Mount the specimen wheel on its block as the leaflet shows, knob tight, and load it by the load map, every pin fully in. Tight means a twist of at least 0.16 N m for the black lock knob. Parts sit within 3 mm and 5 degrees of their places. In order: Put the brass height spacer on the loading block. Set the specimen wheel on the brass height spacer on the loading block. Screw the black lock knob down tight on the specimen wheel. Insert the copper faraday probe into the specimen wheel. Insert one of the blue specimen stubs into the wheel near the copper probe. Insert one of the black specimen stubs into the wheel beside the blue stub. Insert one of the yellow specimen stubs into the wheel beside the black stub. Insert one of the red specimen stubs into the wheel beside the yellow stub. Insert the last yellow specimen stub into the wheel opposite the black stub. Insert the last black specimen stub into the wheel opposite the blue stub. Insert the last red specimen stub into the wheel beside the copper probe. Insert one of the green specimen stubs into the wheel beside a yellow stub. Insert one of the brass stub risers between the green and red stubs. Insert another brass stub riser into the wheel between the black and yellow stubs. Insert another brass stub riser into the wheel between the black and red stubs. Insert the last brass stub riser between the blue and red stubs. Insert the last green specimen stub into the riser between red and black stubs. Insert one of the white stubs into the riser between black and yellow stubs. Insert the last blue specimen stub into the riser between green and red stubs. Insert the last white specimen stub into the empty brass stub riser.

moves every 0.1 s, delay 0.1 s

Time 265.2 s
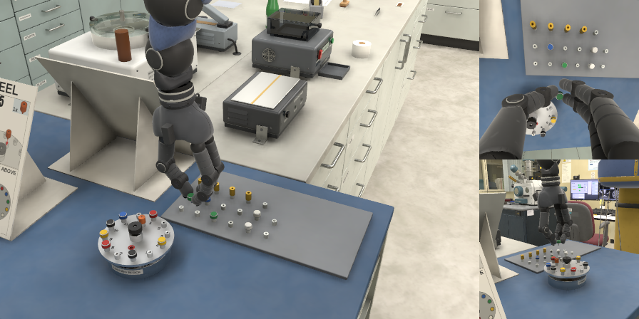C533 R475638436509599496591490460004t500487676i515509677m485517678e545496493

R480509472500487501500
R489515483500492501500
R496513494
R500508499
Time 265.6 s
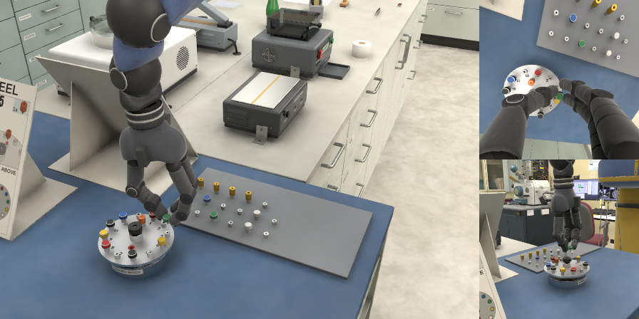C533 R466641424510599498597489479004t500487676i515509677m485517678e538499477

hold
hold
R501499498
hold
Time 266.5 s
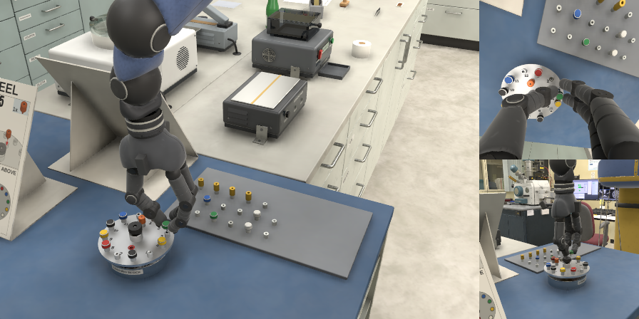C533 R466644424510600498597490479004t500487676i515509677m485517678e538501477

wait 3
R500499499
R500500500
R501502500
R501503500
R501503499
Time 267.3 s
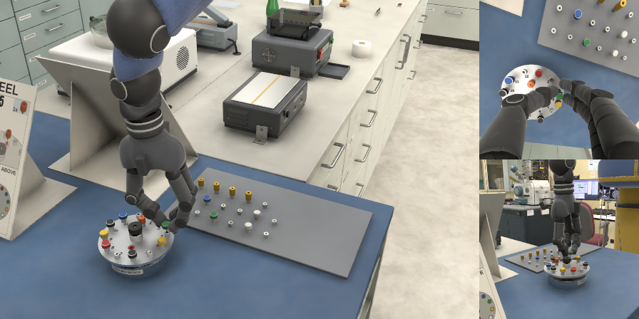C533 R466645424510600498597490479004t500487676i515509677m485517678e538501477

R500503499
R501504499
R501504499
R501503499
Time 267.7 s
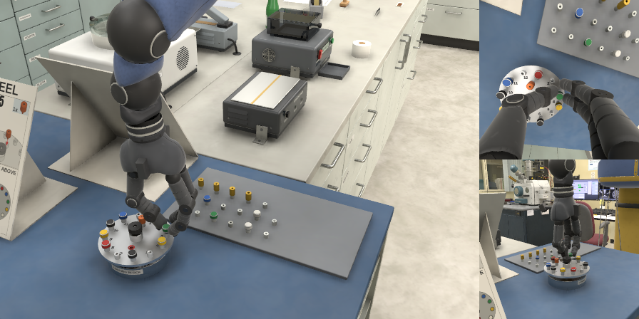C533 R466647424510600498597490479004t500487676i515509677m485517678e537503476

R501502499e499509498
Re499508499
hold
hold
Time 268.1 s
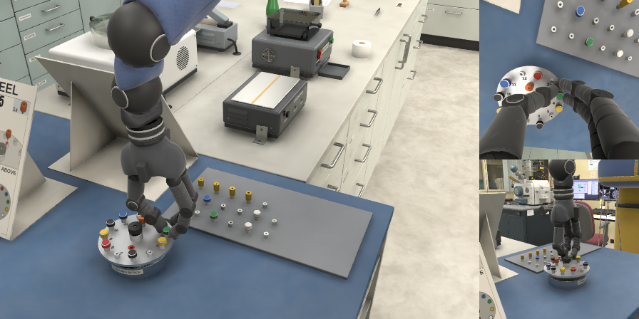C533 R466647425510600497597490479003t500487676i515509677m485517678e537504477

hold
hold
hold
Rt500501500
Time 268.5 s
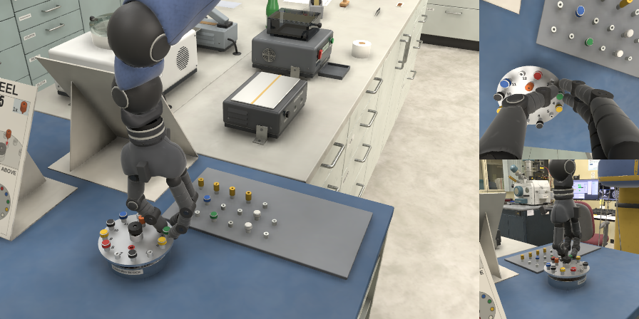C533 R466648425510600498597490479003t500487676i515509677m485517678e537504477

Rm500499500
Rt500499500i500501500m500501500
Rt500498500i500503500m500502500
Rt500496500i500504500m500503500
Rt500495500i500505500m500504500
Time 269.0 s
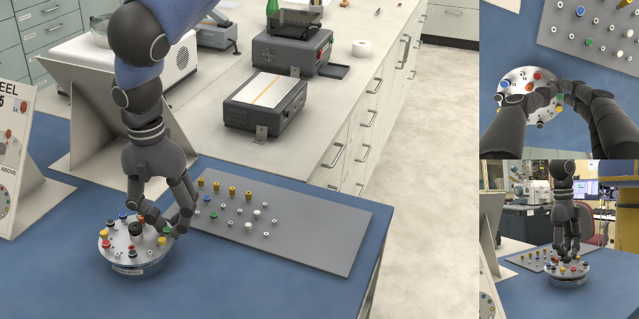C533 R466648425510600498597490479006t500486676i515511677m485519679e537504477

Rm500502500
Rt500497500i500502500m500499500
R500498498t500498500
R500494498
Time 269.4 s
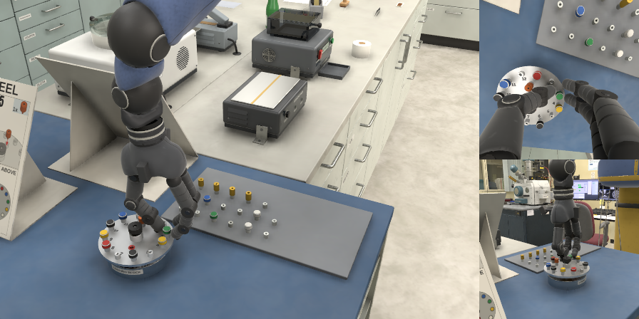C533 R466648425510600498597490479014t500482676i515515677m485521679e537504477

R501489499i500502500
R503483501500499500500i500503500
R507479504m500499499
R517480514500499500500
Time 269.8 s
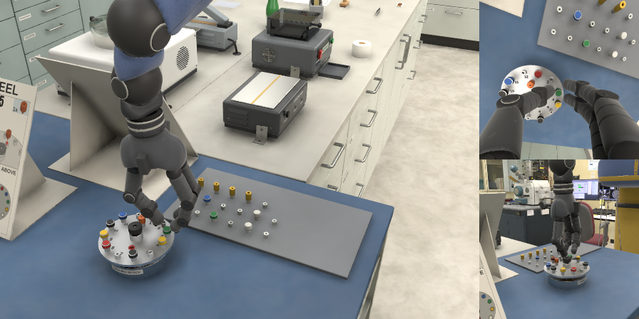C533 R466643425509600498598490480015t500481676i515516677m485520679e538502478

R528485524500498500500i500501501m500499500
R536494530
R538501532500498500500
R539506533500498499500
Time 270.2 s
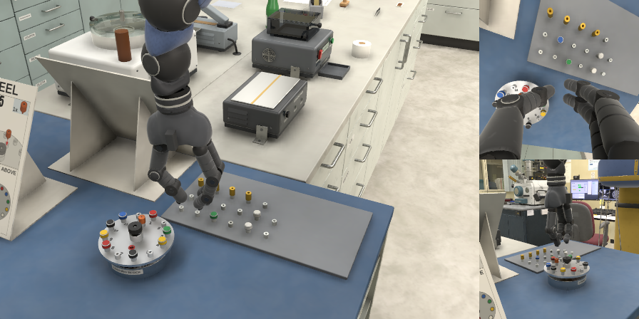C533 R478638436509600498598491482015t500481676i515518678m485519678e544495491

R539508532500498499500
R538509532500498499500e523513539
R537510531e525517540
R533513527500499499500e520514530
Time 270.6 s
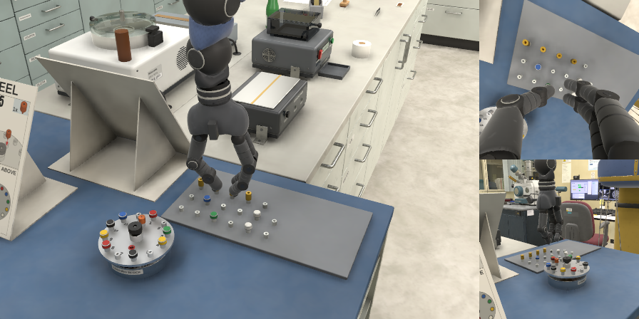C533 R494642450509600498598491485015t500481676i515518678m485518678e554496509

R524514520
R514513510501499500500
R506510503
R501505499
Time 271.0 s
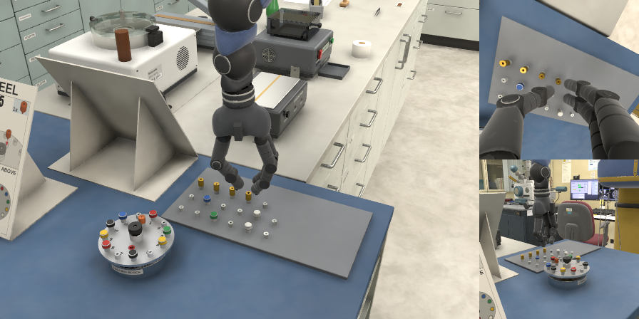C533 R503648457509600498599491487015t500481676i515518678m485518678e561500519

R501502499
hold
R501499499
hold
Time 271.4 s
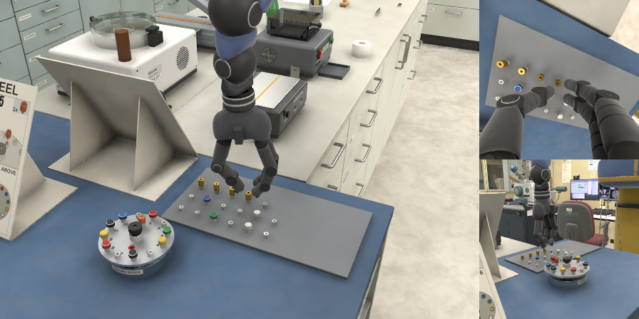C533 R503650458509600499599491487015t500481676i515518678m485518678e560501518

hold
hold
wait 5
R500501499
R500504499
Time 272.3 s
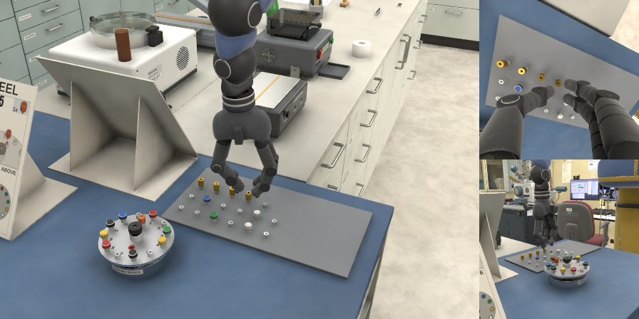C533 R503650457509600499599491487015t500481676i515518678m485518678e560501518

R500507499
R501509499
R501508499
R501506498
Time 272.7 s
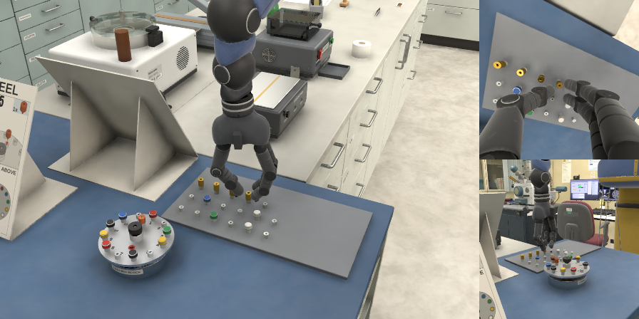C533 R502653458509600499599491487015t500481676i515518678m485518678e560503518

R500503498
R501501499
R501500499500500500500
hold
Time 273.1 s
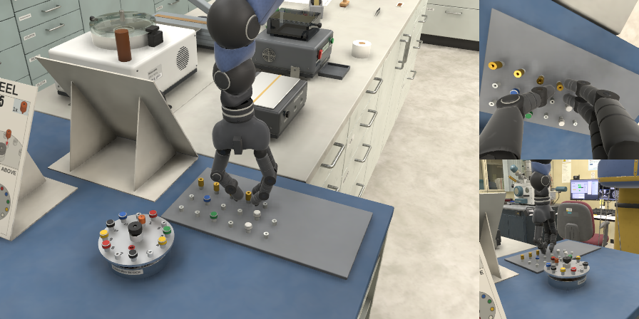C533 R502655458509600499599491487015t500481676i515518678m485518678e559505518

hold
R500498499
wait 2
Rt500504500i500495500m500494500
hold
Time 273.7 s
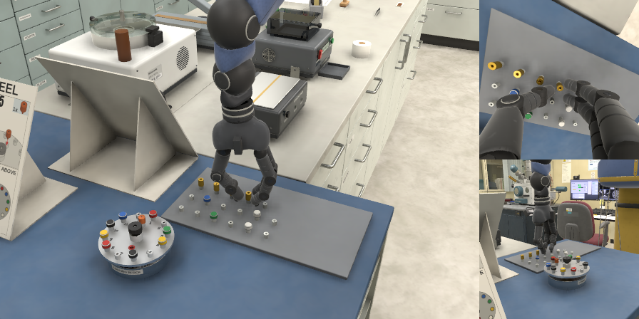C533 R502655458509600499599490487015t500481676i515518678m485518678e559505518

Rt500504501i500494500m500494500
Rt500504501i500494500m500494500
Rt500501500i500499500m500494500
Rt500502499i500498499m500498499
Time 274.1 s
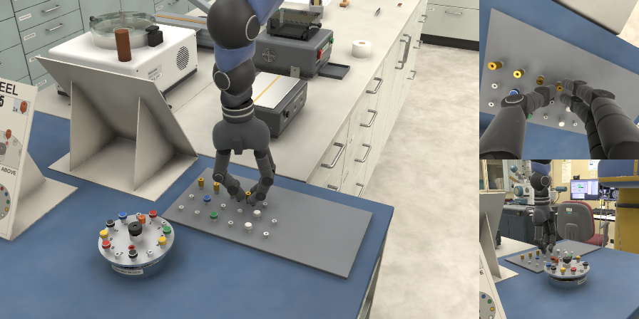C533 R502655458509600499599490487004t500485677i515513679m485511679e559505518

Rt500504498i500496498m500499499
Rm500500499
Rt500505498i500495498m500499499
hold
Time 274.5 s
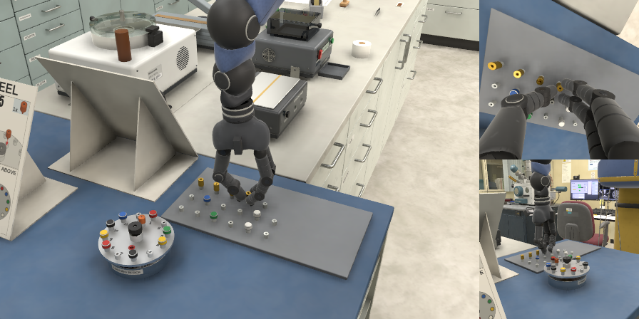C533 R502655458509600499599490487002t500486677i515513679m485508677e559505518

Rt500504499
hold
hold
R501494499
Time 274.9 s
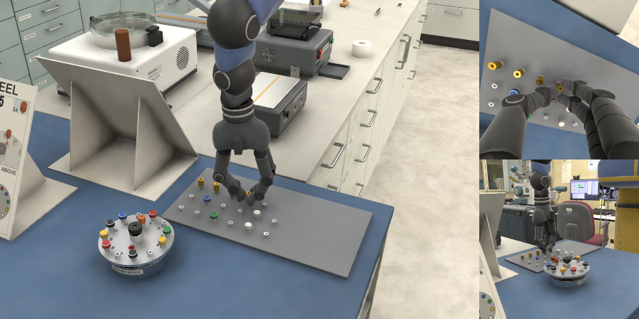C533 R502655458509600499599490487002t500486677i515513679m485508677e559505518

R501489499
R500483498
R499479497500499500500
R488476489500492500500
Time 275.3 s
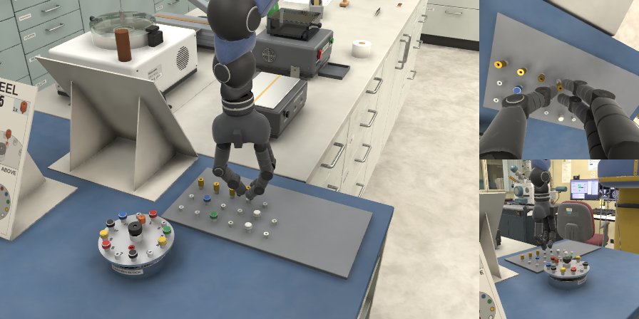C533 R502649457509600498599491487002t500486677i515513679m485508677e560501518

R476475480500484499500e481482472
R466478470500478499500e472482457
R460480466501475500500
R458483465501473500500e473497454
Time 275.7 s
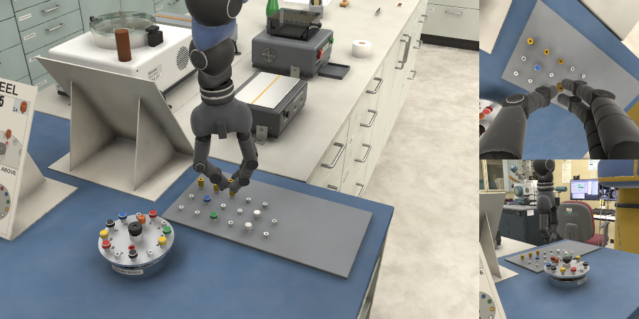C533 R491642449510599500599490511001t500486677i515513679m485508677e554495509

R458483465500472501500e476504457
R460488466500473501500
R461492467500474501500
R466502470500479500500
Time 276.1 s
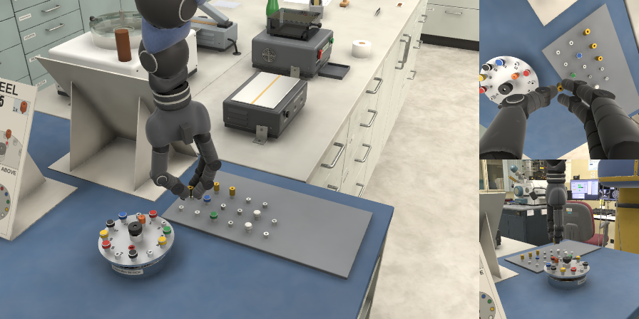C533 R474636435509600504587490549001t500486677i515513679m485508677e543493489

R474511477501485501500e485518464
R487515487501492501500e492524484
R497512497500497501500e497522497
R501506501e500513503
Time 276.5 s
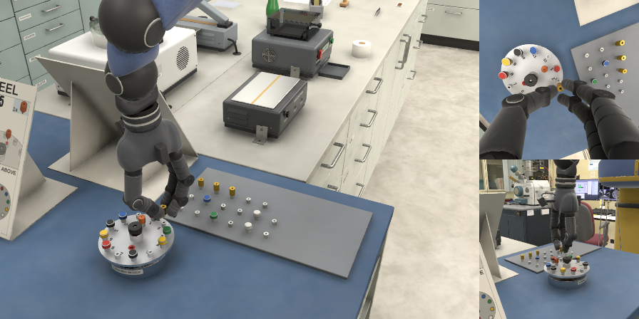C533 R464640427508599506576489564001t500486677i515513679m485508677e537498474

hold
hold
hold
hold
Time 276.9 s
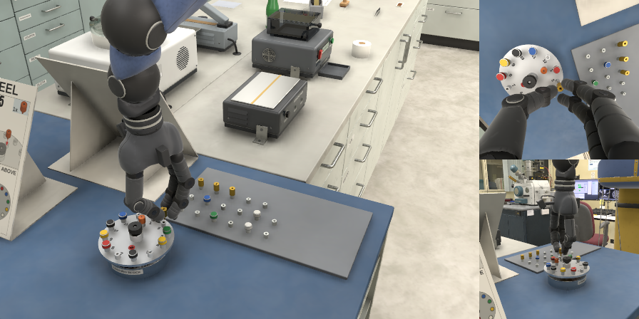C533 R464642427508600506576490565001t500486677i515513679m485508677e537501475

hold
hold
R501499499
hold
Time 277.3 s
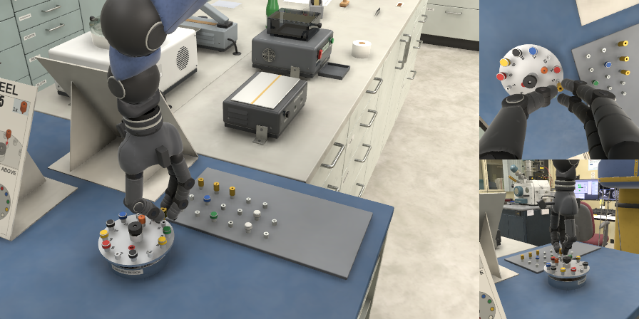C533 R464642427508600506576490565001t500486677i515513679m485508677e537501475

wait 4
R500500499
R499501499
R500502499
R500502499
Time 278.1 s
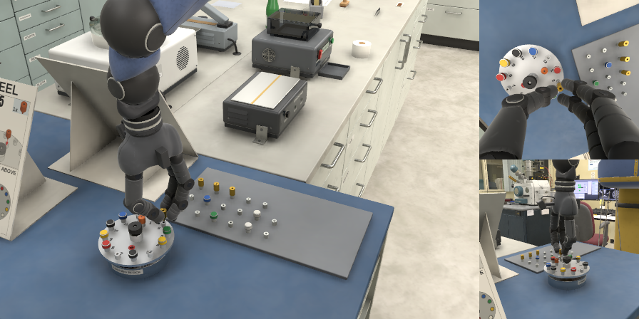C533 R464642427508600506576490565001t500486677i515513679m485508677e537501474

R501503499
R501503499
R501504498
R501504498
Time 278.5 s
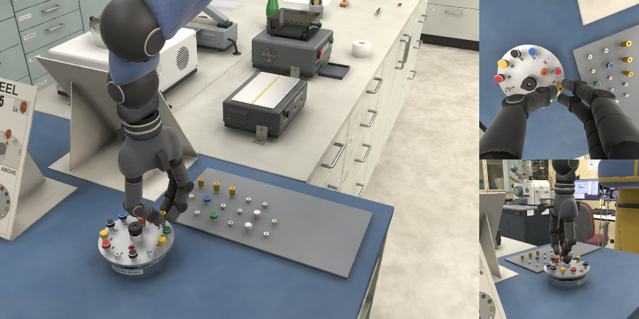C533 R464644427508600506576490564001t500486677i515513679m485508677e537503474

R502503499
R501502499
hold
hold
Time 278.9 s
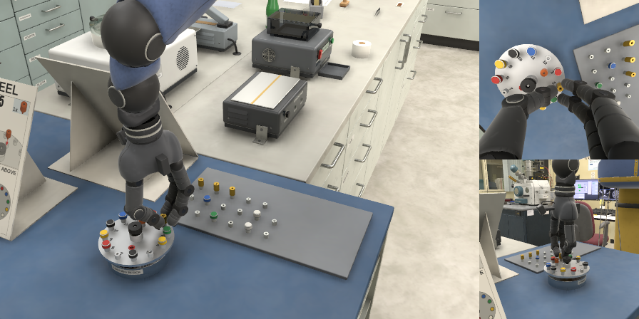C533 R464646427508600506576490564001t500487677i515513679m485508677e537504474

hold
Rt500501499i500497499
Rt500501500i500499500
Rt500498500i500502500m500502500
Rt500497500i500503500m500503500
Rt500496500i500504500m500505500
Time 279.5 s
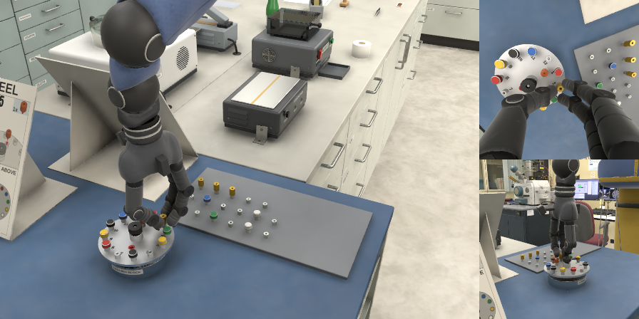C533 R464646427508600506576490564003t500486677i515514679m485508677e537504474

Rt500495500i500505500m500507501
Ri500503500m500507501
Rt500498500i500501499
Rm500503501
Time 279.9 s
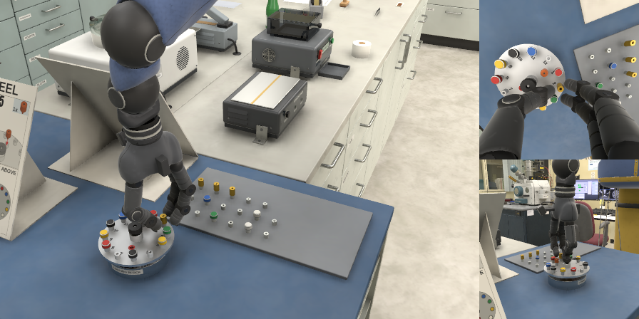C533 R464646427508600506576490565015t500480677i515519679m485516678e537504474

hold
R501496499500501500500
R501491499m500501500
R504485501500503500500
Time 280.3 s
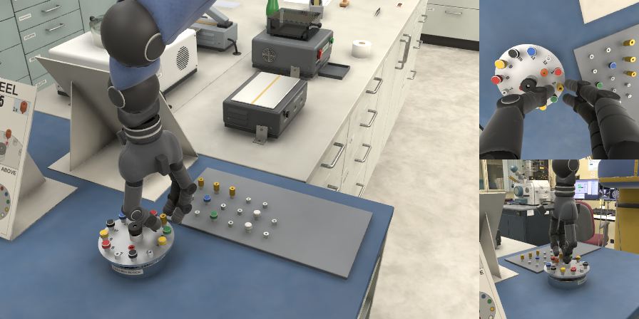C533 R464645427508600506576490564016t500480677i515518678m485518678e537504474

R508480506500507500500
R515482516500511500500
R525489528500516500500
R534498537500519500500
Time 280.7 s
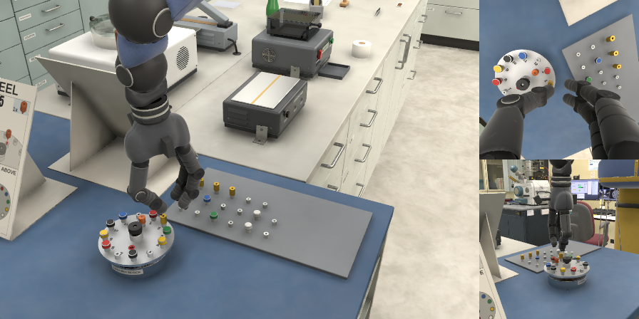C533 R468639432508600505583491554016t500480677i515518678m485518678e539499481

R537504541500521500500
R537509540500522499500
R537511540500522499500e526510545
R534512535500519499500
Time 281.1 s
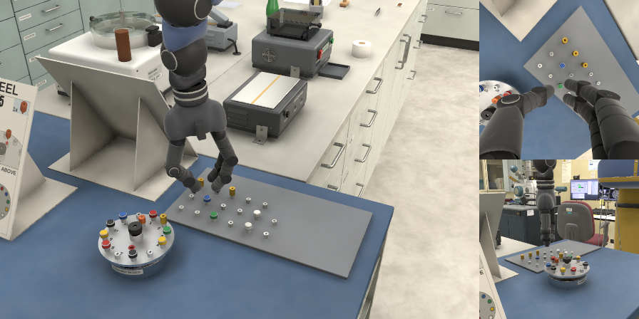C533 R484641450509600502596491526016t500480677i515519678m485518678e550502503

R529514529500514499500
R520516520500509499500
R510513510
R504509502
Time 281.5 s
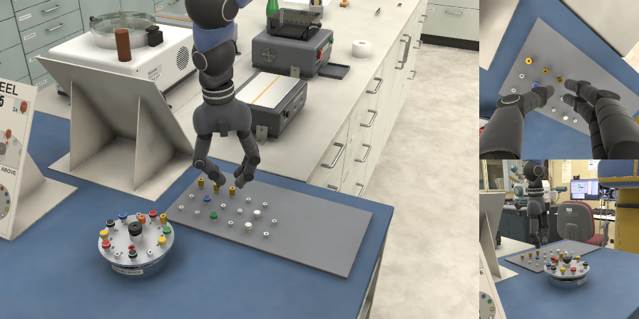C533 R494648461510600500599490508016t500480677i515519678m485518678e559506517

hold
R500500499
hold
R501499499
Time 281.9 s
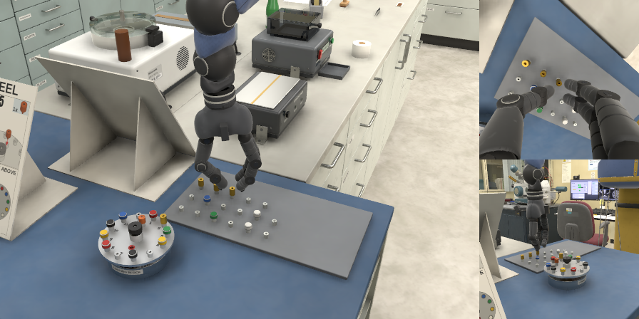C533 R494650461510600500599490508016t500480677i515519678m485518678e559507518

hold
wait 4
R501501499
R501504499
R501507499
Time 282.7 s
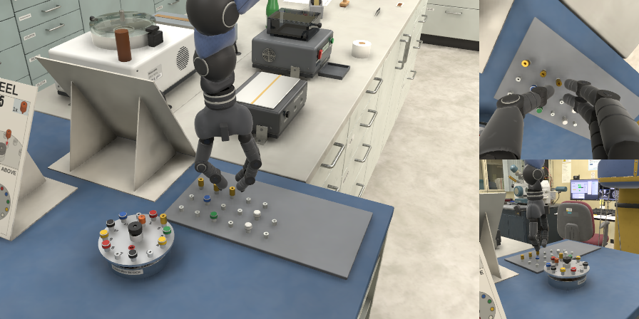C533 R494650461510600500599490508016t500480677i515519678m485518678e559508518

R500509499
R500508499
R501506499
R501503498
